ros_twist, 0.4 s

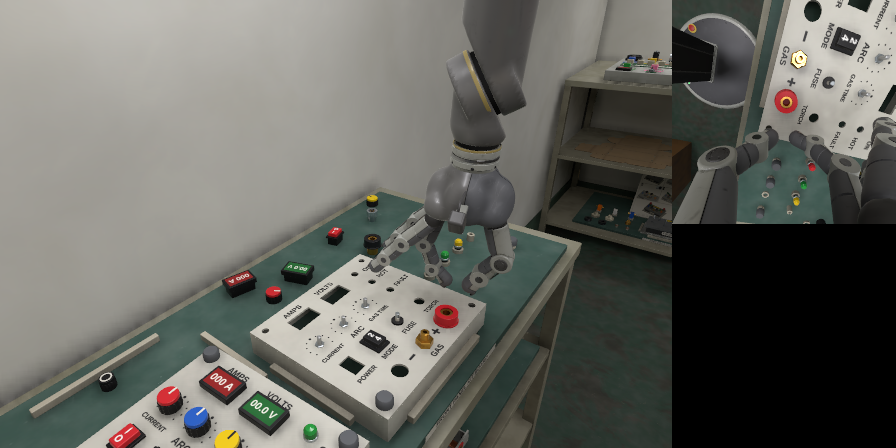R 424 -13 105, 4 1 -100, 97 25 4, 13, tips 0 -20 176, 30 117 164, 0 17 177, -30 118 163. Base. Camera 179 510 501, 60 -65 -48, -75 -66 -5

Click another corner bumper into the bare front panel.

twist: {linear: {x: 0.036, y: -0.216, z: -0.054}, angular: {x: 0.00, y: -0.03, z: -0.12}}
gripper: {position: 0.030}
thumb: {thumb_x: 0.000, thumb_y: 0.000, thumb_z: 0.000}
index: {index_x: 0.000, index_y: 0.013, index_z: -0.010}
middle: {middle_x: 0.000, middle_y: 0.000, middle_z: 0.000}
ring: {ring_x: 0.000, ring_y: 0.006, ring_z: -0.005}
cmd_vel: {linear: {x: 0.000, y: 0.000}, angular: {z: 0.000}}
